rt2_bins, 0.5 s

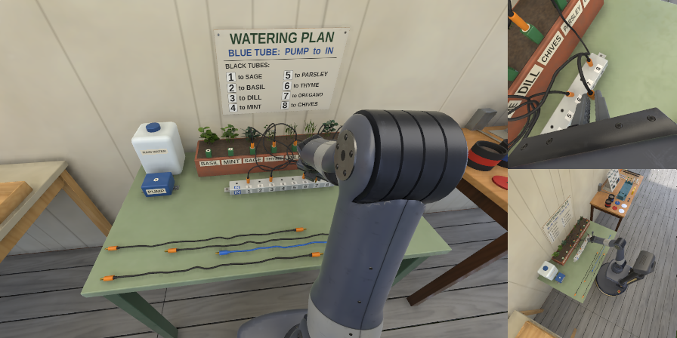R 544 -142 93, 39 -37 -85, -68 -73 0, 12. Base. Head -6 41. Camera 25 145 609, 75 -7 -66, -10 -100 0

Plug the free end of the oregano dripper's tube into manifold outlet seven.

0 162 117 116 99 98 138 254 128 128 128 128 128
